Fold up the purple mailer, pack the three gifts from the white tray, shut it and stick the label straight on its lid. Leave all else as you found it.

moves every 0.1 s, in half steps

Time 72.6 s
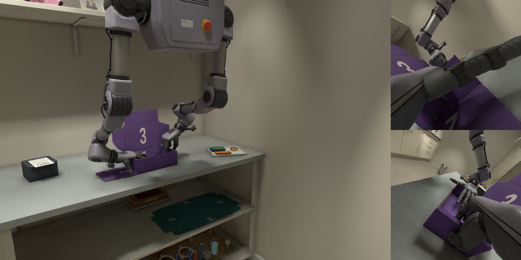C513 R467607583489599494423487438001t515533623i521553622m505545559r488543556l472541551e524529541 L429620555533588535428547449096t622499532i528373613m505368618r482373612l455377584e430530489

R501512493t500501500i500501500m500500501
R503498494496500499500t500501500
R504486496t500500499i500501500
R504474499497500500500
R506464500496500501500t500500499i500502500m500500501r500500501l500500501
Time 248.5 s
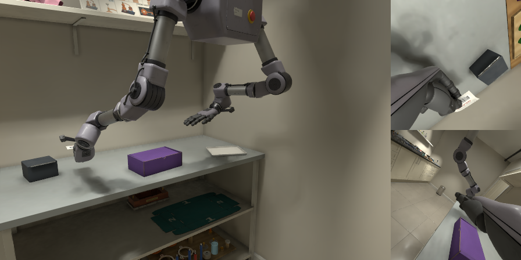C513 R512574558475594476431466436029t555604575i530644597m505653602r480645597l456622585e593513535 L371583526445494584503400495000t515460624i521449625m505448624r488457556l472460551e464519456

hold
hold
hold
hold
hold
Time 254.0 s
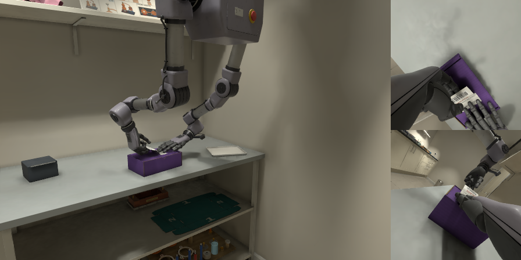C513 R475613582474594477432465436030t555604575i530643597m505654601r480645597l456622585e540519570 L443588556568539562527408529018t514468624i522436626m505435625r489459565l473462559e483521488

Ri499495505m500493508 Ll500500501
Ri499496504 Li500502499m500501500
Ri500497502m500493507 Lm500501500
Rm500493507r500496504 Lm500501501
Ri500498502 Li500501500m500501501
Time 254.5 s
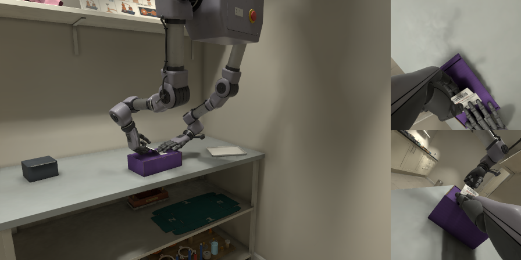C513 R475613581473593476432464436029t555604575i530642597m505654601r480645598l456622585e540519570 L443588556568539562527408529016t514468624i522438625m505437625r489460565l473462560e483521488

hold
L499500499i500500501
Ri500497503m500492508 L496500496i500499500
Rr501495505 L493500493
L492500491
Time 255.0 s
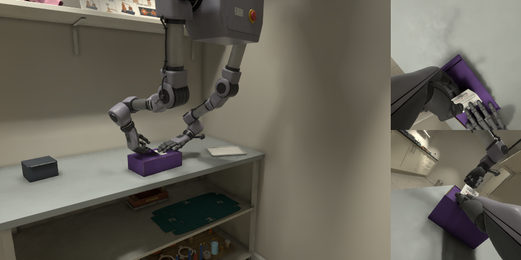C513 R475613581473593476432465436029t555604575i530642597m505654601r480645597l456622585e540519570 L442588555568539562527408529016t514468624i522438625m505437626r489460565l473462560e482521487

Ri500497504 L489500489m500502499
L485500484i500501500
Rm500492508 L480498480m500504498
Ri500498503 L473498476m500505497
L471498473i500503499m500506496
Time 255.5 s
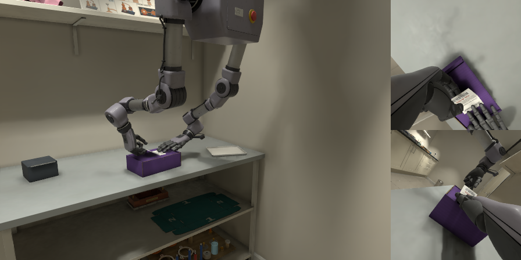C513 R474613581474594477432465436030t555604575i530643597m505654601r480645597l456622585e540519570 L439588552568538562526408528018t514468624i522436626m505435627r489460565l473462560e479522485

L468498470m500506496
R506510500i499494506m500491509r501495506 L464498466i500501500
Rm500491509 L452500454504500499500
Ri499495504r501496505 L443500444507500499500i500499500
Ri500498501m500491509 L440502438507500499500m500499500
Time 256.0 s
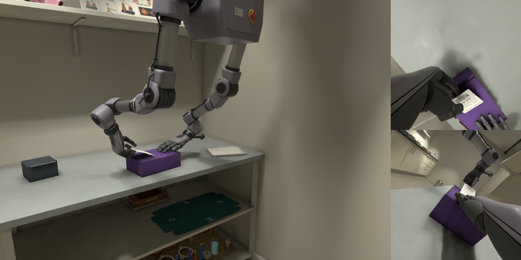C513 R474613581473593476432464436028t555604575i530642598m505653602r480644598l456622585e540519570 L427588541568537563526407526014t514468624i522438625m505441623r489460565l473462560e469521476

Ri500499500m500491509 L448500450506500497500m500499501
Ri500498501 L473500473m500498501
Ri500499501r500497504 L494500494m500499501
Ri500500501 Lm500499501
Ri500501500m500491510r500497503 Lm500499501
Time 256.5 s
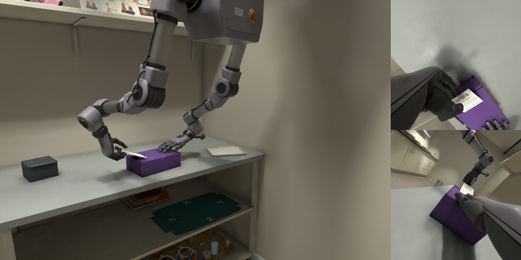C513 R475613582473593477432464436029t555604575i530643597m505653602r480645598l456622585e540519570 L420588534569534564525406524015t514468624i522438625m505439625r489460565l473462560e462520471

Ri500499502r501496504 Lm500499501
Rm500491510r501496504
Rm500492509r500497503
Rm500491509
Rm500490510r500497502 L501498499504500496500
